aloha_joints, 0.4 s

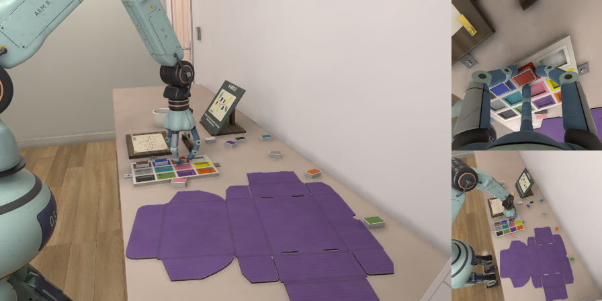R joints -26 35 109 -7 29 92, 405 214 24, 0 0 -100, 51 -86 0, 38, tips 0 -26 147, 22 13 147, -25 14 146. Torso joints 278. Base. Camera 242 -783 418, 27 90 -35, 96 -29 0
[-0.462, 0.607, 1.902, -0.120, 0.510, 1.602, 0.27, 0.000, -0.026, 0.147, 0.022, 0.013, 0.147, -0.025, 0.014, 0.146, 0.278, 0.000, 0.000, 0.000]

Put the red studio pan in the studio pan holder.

[-0.480, 0.581, 1.843, -0.108, 0.596, 1.610, 0.32, 0.000, -0.030, 0.147, 0.027, 0.016, 0.147, -0.026, 0.016, 0.146, 0.278, 0.000, 0.000, 0.000]
